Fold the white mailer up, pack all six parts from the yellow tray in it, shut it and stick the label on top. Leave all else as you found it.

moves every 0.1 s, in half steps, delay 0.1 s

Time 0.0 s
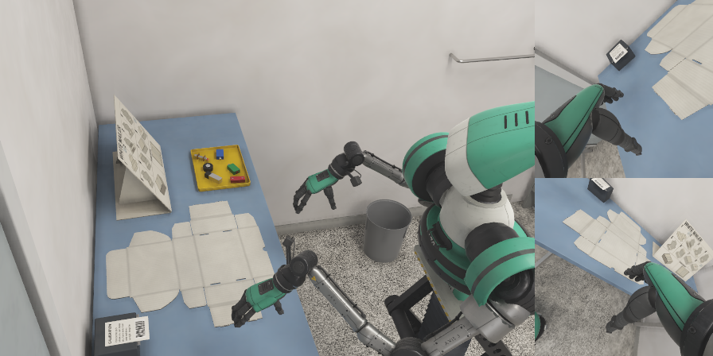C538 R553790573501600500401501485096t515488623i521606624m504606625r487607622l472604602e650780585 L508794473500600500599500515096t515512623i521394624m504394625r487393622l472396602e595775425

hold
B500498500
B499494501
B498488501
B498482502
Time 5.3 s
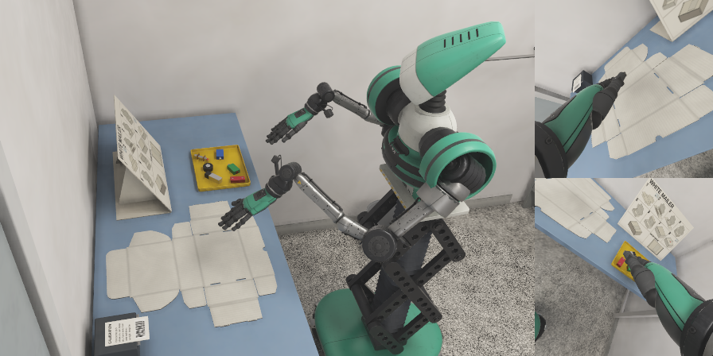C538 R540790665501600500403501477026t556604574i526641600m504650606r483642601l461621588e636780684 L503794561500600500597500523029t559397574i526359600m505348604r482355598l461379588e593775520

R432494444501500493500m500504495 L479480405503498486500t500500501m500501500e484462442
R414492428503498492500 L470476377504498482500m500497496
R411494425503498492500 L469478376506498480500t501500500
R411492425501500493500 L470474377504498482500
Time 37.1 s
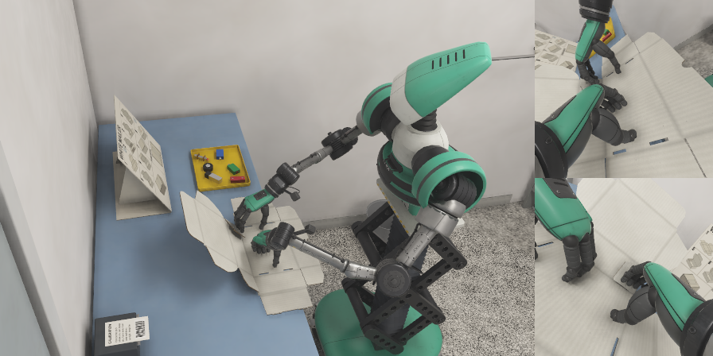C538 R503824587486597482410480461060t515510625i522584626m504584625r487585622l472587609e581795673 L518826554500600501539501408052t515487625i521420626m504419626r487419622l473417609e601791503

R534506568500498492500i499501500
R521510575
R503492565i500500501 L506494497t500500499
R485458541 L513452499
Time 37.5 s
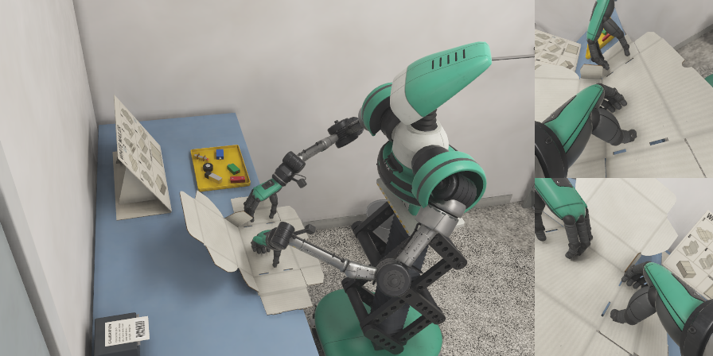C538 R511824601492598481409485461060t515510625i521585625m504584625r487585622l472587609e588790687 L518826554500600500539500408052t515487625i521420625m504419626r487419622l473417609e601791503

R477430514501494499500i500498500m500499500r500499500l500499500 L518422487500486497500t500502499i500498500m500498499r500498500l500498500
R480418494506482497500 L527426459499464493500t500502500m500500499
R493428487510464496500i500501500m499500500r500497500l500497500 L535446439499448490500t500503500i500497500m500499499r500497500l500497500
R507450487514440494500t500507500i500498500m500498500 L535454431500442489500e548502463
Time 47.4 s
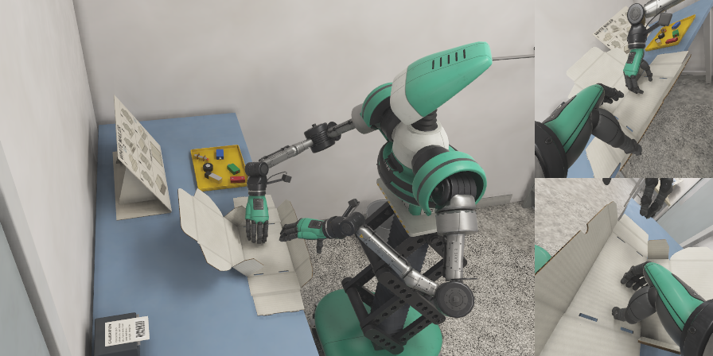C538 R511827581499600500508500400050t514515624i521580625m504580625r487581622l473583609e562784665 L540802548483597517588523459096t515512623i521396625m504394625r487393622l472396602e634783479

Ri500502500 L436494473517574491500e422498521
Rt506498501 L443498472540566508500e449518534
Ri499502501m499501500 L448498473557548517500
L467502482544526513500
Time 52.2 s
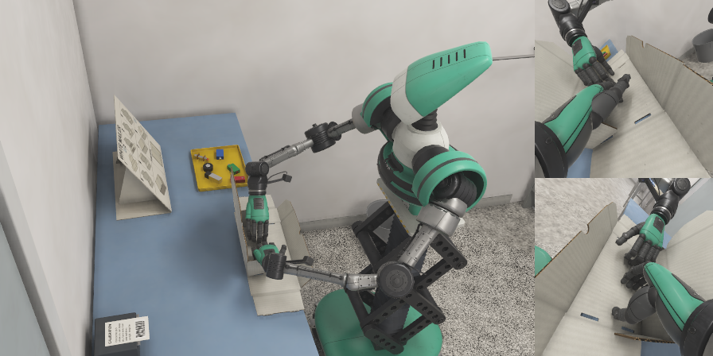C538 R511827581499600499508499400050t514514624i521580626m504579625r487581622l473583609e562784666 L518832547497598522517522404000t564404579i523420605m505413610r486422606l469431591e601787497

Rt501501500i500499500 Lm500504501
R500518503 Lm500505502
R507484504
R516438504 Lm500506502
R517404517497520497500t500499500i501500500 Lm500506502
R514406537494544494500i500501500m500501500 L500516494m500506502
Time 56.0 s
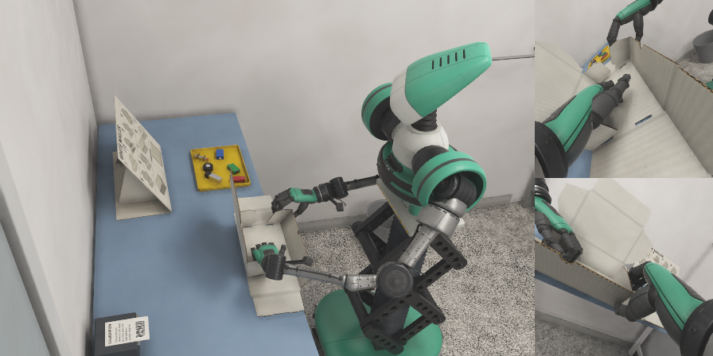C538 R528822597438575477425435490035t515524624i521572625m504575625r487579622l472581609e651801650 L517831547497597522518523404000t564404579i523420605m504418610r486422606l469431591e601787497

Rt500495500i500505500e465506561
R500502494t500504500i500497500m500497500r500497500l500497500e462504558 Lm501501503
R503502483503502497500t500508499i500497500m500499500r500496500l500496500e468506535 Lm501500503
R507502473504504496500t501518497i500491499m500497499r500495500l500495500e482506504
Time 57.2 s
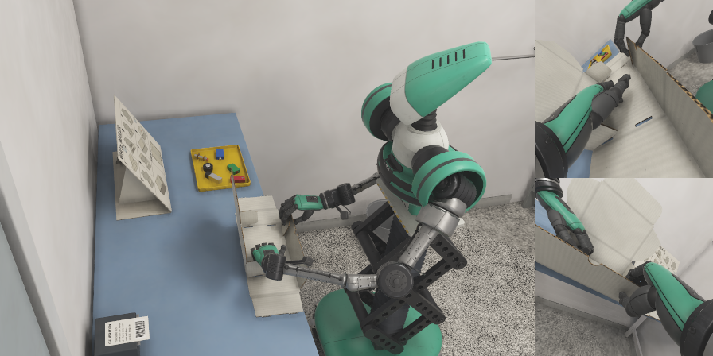C538 R533823590444582485418443492002t515545618i521562623m504562622r487567622l472569609e639804662 L517831547497597522518522404000t564404579i523420605m505418610r486422606l469431591e601786497

R477498542493488513500t500500499i500499499m500504500r500503500l500504500 Lm500496504
R480498548494488511500t500503498i499498499m500501500r500501500l500501500
R482498552494490508500t500502499i500499500m500501500r500501500l500501500
R485496555496492501500t499500499i500501500m500503500r500503500l500503500
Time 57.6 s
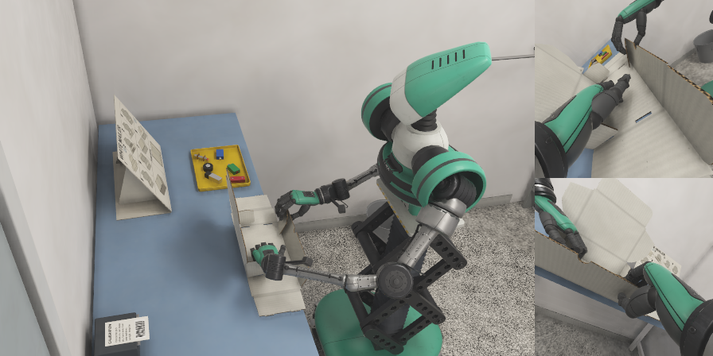C538 R530823596440577478423437489007t516542619i521562623m504566622r487570622l472573609e638801670 L517831547497597522518522404000t564404579i523420605m504415611r486422606l469431591e601787497

R492490557500486486500t498490502i500509501m500509501r500509500l500509500e449454608 Lm501500503
R499486558506480469500t498475505i500518502m500516502r500513500l501512500
R502486549510480465500t499469505i500522502m500520502r500515500l500516499
R503492525506488477500t500472504i500519502m500518502r500514500l500513498 Lm502501503
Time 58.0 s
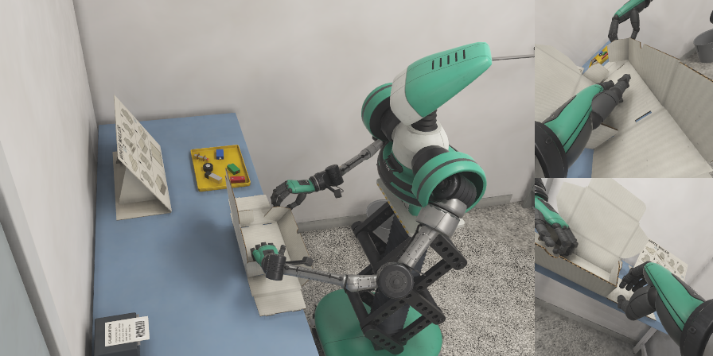C538 R529821608449581472420443481025t515533621i521571624m504574623r487578622l472581609e629791691 L517831547497597522518523404000t564404579i523420605m504414611r486422606l469431591e601787497

Rt501482502m500510501r500508500l500506499
R500500497i500505500m500503500
Rt500496500
Rl500501500 Lm501501503
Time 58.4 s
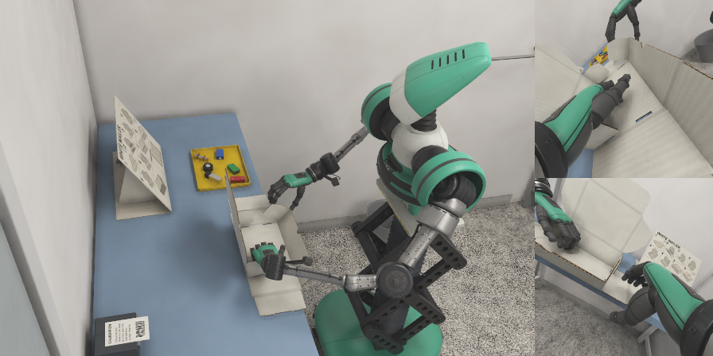C538 R530820611459587471416452476071t515505625i521590626m504591625r487591622l472592608e621784699 L517831547496597522518523404000t564404579i523420605m505415611r486422606l469431591e601787497

Ri500501500
R489498503504498493500
R462490510514490477500
R435482520524484462500 Lm501502502
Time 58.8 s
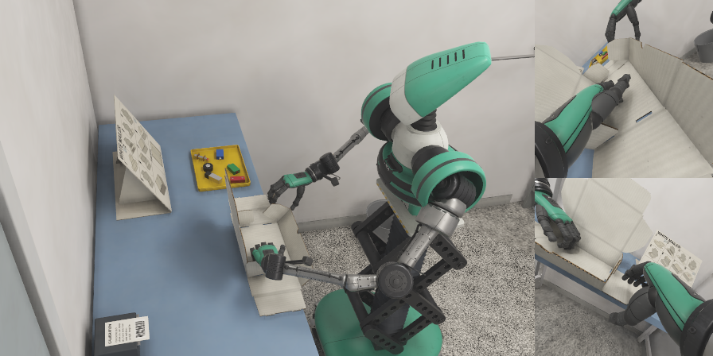C538 R529820612460588472415454475072t515503625i521591625m504591625r487591622l472592608e619784700 L517831547496597522518523404000t564404579i523420605m505415611r486422606l469431591e601787497

R419480530530484453500e361442514
R411482533531486452500e390494472
R408482524528486452500e399538434
R404494512524492459500e399552408
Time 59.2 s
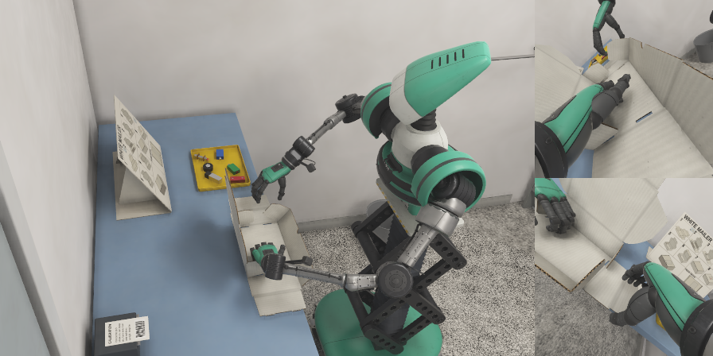C538 R515818618490599488409486460072t515503625i521591625m504591625r487591622l473592608e592775702 L517831547497597522518522404000t564404579i523420605m505415611r486422606l469431591e601786497

R400506502521500467500
R402520499520506475500
R409524500520508480500
R441534500514506489500
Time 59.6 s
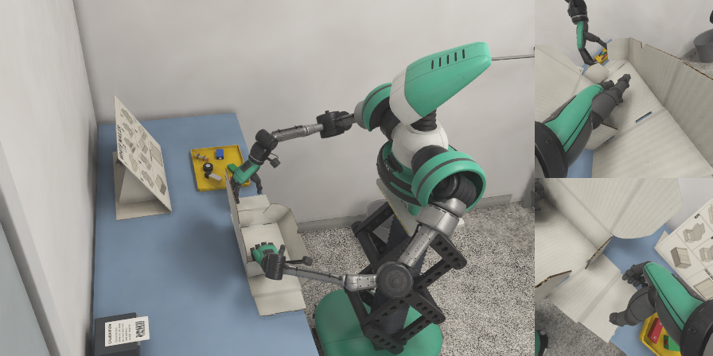C538 R496818620517599504411517458072t515503625i521591625m504591625r487591622l473592608e572782683 L517831547497597522518522404000t564404579i523420605m505415611r486422606l469431591e601787497

R475540500
R507532504501504501500
R523514508500506503500
R528504508500508503500 Lm500502503
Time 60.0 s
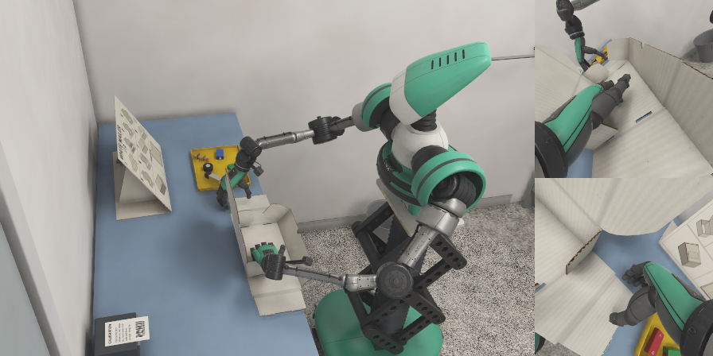C538 R489825620523597510411525462072t515503625i521591625m504591625r487591622l473592608e566782676 L517831547497597522518522404000t564404579i523420605m505415611r486422606l469431591e601787497

R527500510
R520480517497480506500i500498500
R513460527496454510500i500498500
R504464521496460510500i500497500m500499501
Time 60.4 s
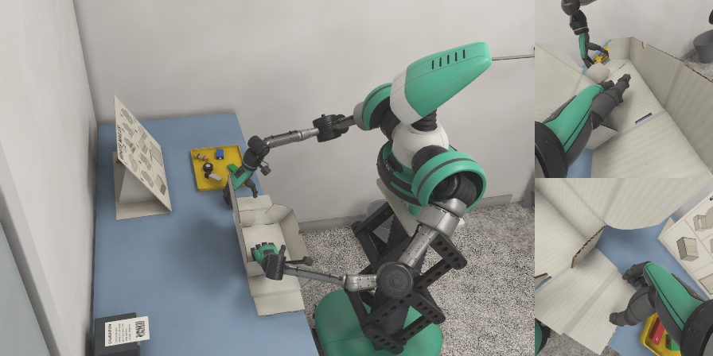C538 R495824622520598509411522460074t515503625i521593625m504592625r487591622l473592608e571782681 L517831547497597522518523404000t564404579i523420605m505416611r486422606l469431591e601787497

R500484508497482503500i500499500
hold
Lm499501503
R501502499500496500500
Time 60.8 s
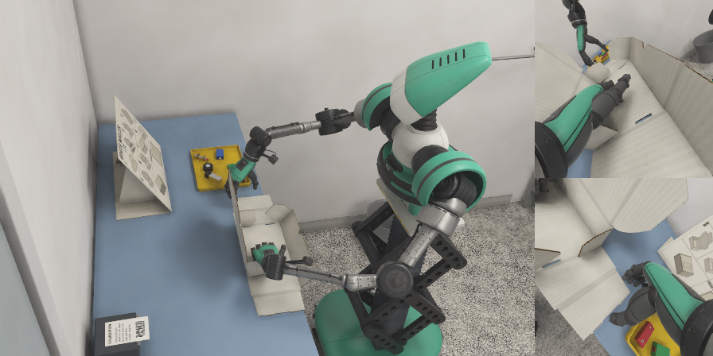C538 R495819625514599510419517444072t515503625i521590625m504591626r487591622l473592608e573779686 L517831547497597522518523404000t564404579i523420605m505416611r486422606l469431591e601787497

R524504501494466503500
R551508503490432507500 Lm499500503
R568510506489412509500
R572510510486408509500
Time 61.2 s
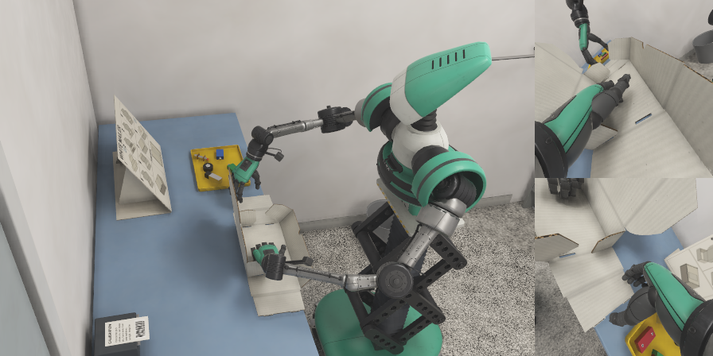C538 R502820626508599509440512421072t515503625i521590625m504591626r487591622l473592608e578777693 L517831547497597523517523404000t564404579i523420605m505416611r486422606l469431591e601787497

R565508517470422510500
R554508523452440511500
R538506530432462511500e569522518
R526506537417480510500
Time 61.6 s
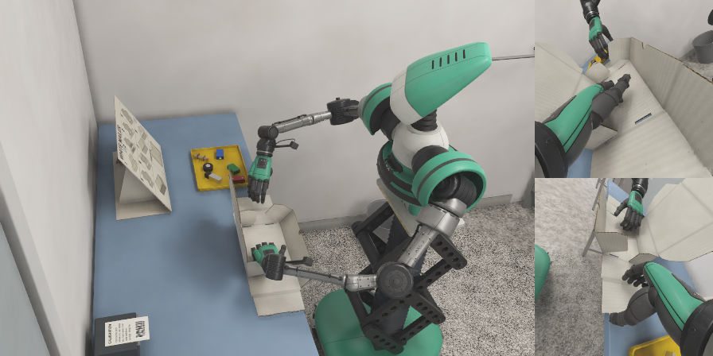C538 R514821628500600491483491402072t515503625i521590625m504591626r487591622l473592608e586775699 L517831547497597523517523404000t564404579i523420605m505416611r486422606l469431591e601787497

R518510544407488509500
R514514545407490509500 Lm500500503
R510520530418498509500
R504522507436508507500
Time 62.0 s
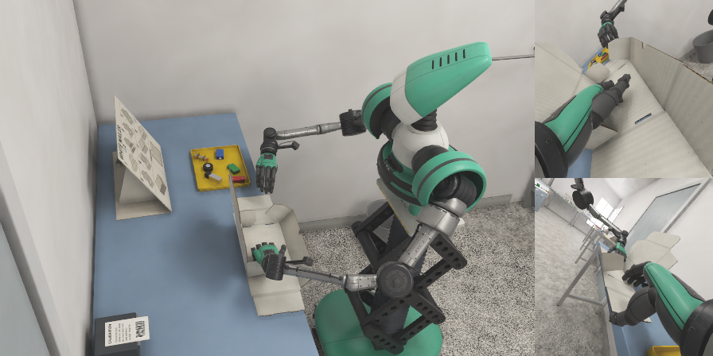C538 R518821634497575434496434425072t515503625i521590625m504591626r487591622l473592608e597788694 L517831547497597522518523404000t564404579i523420605m505416611r486422606l469431591e601787497

R493524476460524506500 Lm500499503
R484516453480536503500
R487478456494528500500e548514491
R494434472499512499500e534494517
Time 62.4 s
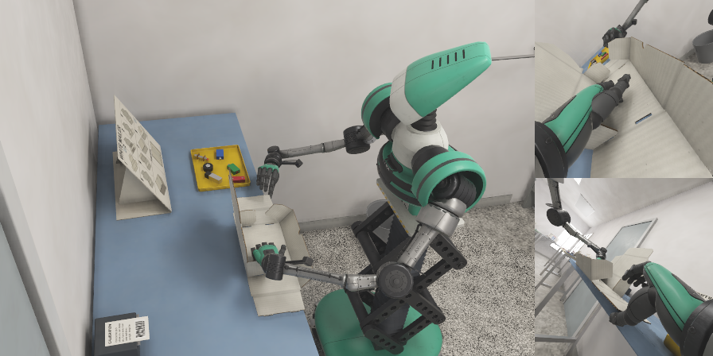C538 R517824630482550415491413451072t515503625i521590625m504591626r487591622l473592608e603798683 L517831547497597522518523404000t564404579i523420605m505416611r486422606l469431591e601787497

R499410473e521486524
R503412460e516490516
R506418446e511492511
R508424438t501502500e509494508
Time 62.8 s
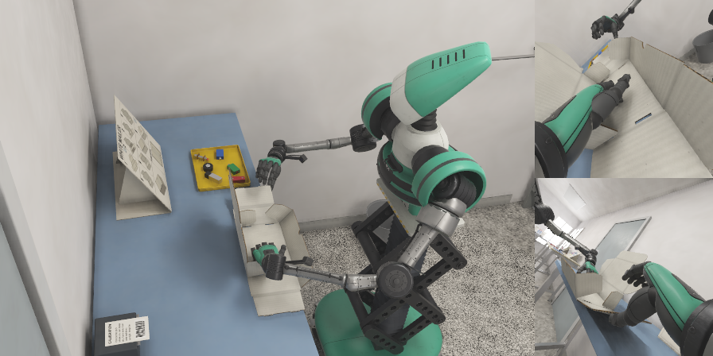C538 R517806622478550416488413451074t514501624i521590625m504591626r487591622l473592608e608796687 L517831547497597522518522404000t564404579i523420605m505416611r486422606l469431591e601786497

R513432431e503496506
R513436425
R513446419t502502500 Lm499499503
R511456418500498500500t502503500
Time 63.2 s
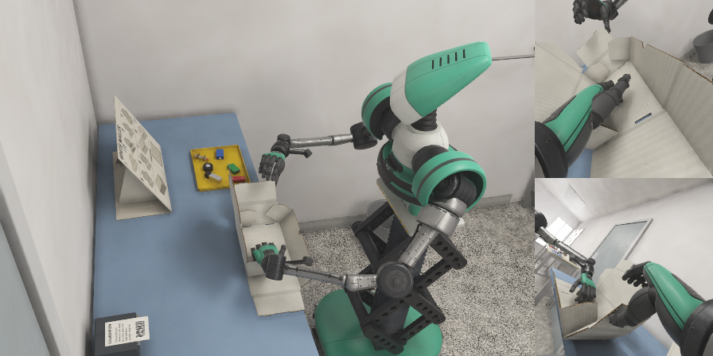C538 R520794610478550416488414451074t514502624i521590625m504591626r487591622l473592608e608795688 L517831547497597522518522404000t564404579i523420605m505416611r486422606l469431591e601786497

R511474421503488500500
R508490424506476500500e439496490
R505510426511480497500
R504526431518490496500 Lm500500504
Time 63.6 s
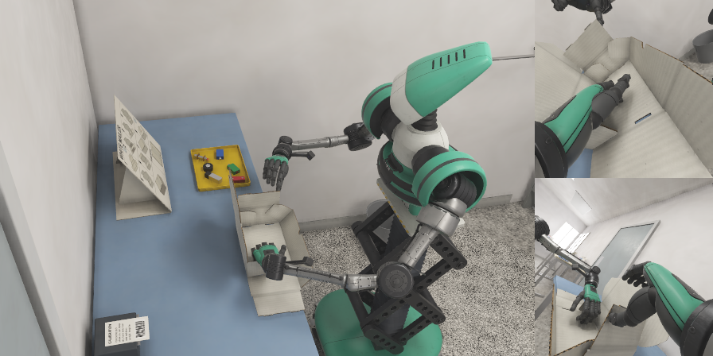C538 R523788593486552416492415449072t515503624i521590625m504591626r487591622l473592608e600795686 L517831547497597522518522404000t564404579i523420605m504415611r486422606l469431591e601787497

R507542436523498497500t500502501
R504546448523500497500 Lm500499504
R496512493513504499500t500502501
R485468547500508500500
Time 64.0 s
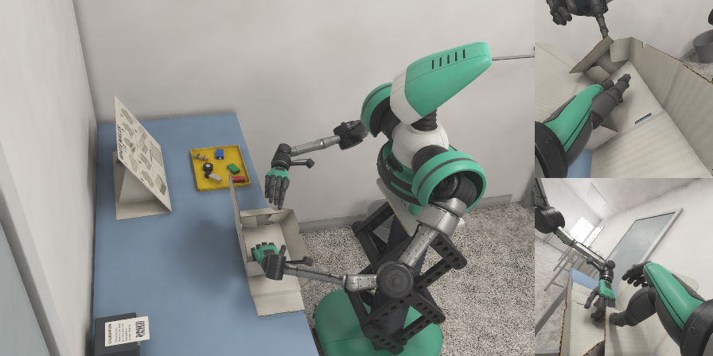C538 R525795581491564424493424436072t515504625i521590625m504591626r487591622l473592608e591793685 L517831547497597522518523404000t564404579i523420605m505416611r486422606l469431591e601787497

R476464586494506500500e524478538
R473488606t500498499e526480534
R472508613501504499500e533480532
R476518615504510499500t500498499e540480534
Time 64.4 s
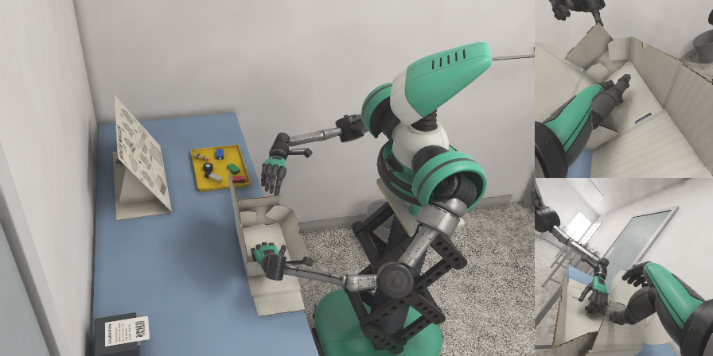C538 R521791595488564424491423436071t515505625i521590625m504591626r487591622l473592608e595789692 L517831547497597522518523404000t564404579i523420605m505416611r486422606l469431591e601787497

R486526613508518497500
R493536612513524496500t500498500i500501500m500501499r500501500l500502499
R495540607517530494500
R496544600518534493500e567472527
